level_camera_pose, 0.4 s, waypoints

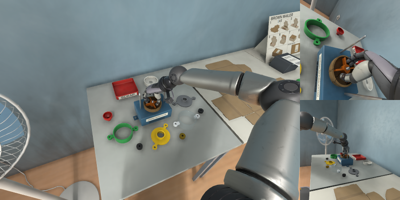R 10 497 440, 0 100 0, -92 0 40, 35, tips 13 16 105, 20 63 106, 5 63 106, -8 34 55. Base. Head -22 48. Camera 581, 0 74 67, 100 0 0
R502624360500600500408500540035t500500500i500500500m500500500r500500500 B500500500 E500500

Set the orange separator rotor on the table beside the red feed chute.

R503625360500600500408500540035i500501500 E501500
